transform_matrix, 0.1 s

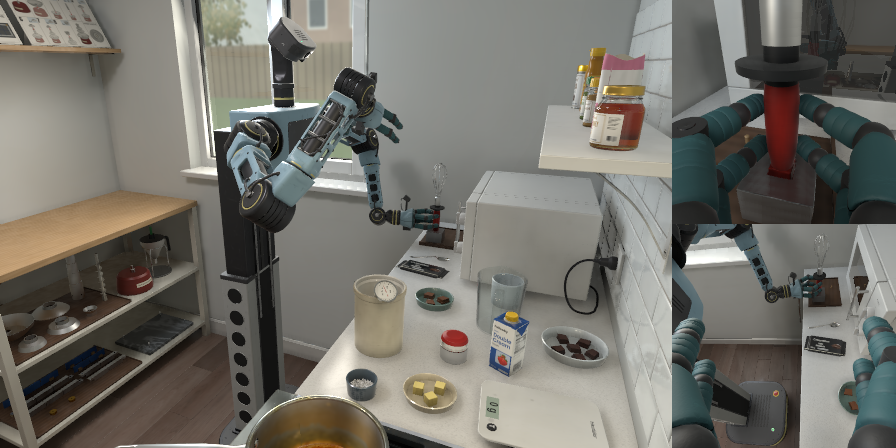R 364 -107 501, -11 87 -48, 99 6 -12, 112, tips 19 -66 131, 19 66 131, -19 66 131, -19 -66 131. L 440 445 93, 98 21 0, 21 -98 0, 19, tips 19 16 130, 19 -19 130, -19 -18 131, -19 16 131. Base. Camera 738 -1212 650, -37 87 -33, 92 39 -1
right matrix: 0.074 0.991 -0.113 0.364 0.492 0.063 0.868 -0.107 0.867 -0.120 -0.483 0.501; gripper: 0.112; thumb: 0.019 -0.066 0.131; index: 0.019 0.066 0.131; middle: -0.019 0.066 0.131; ring: -0.019 -0.066 0.131
left matrix: 0.000 0.208 0.978 0.440 -0.001 -0.978 0.208 0.445 1.000 -0.001 0.000 0.093; gripper: 0.019; thumb: 0.019 0.016 0.130; index: 0.019 -0.019 0.130; middle: -0.019 -0.018 0.131; ring: -0.019 0.016 0.131
base: 0.000 0.000 0.000

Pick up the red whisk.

right matrix: 0.073 0.991 -0.113 0.364 0.492 0.063 0.868 -0.106 0.867 -0.119 -0.483 0.501
left matrix: 0.001 0.208 0.978 0.440 0.001 -0.978 0.208 0.445 1.000 0.000 -0.001 0.093; gripper: 0.004; thumb: 0.019 -0.013 0.114; index: 0.019 0.022 0.103; middle: -0.019 0.025 0.101; ring: -0.019 -0.025 0.101
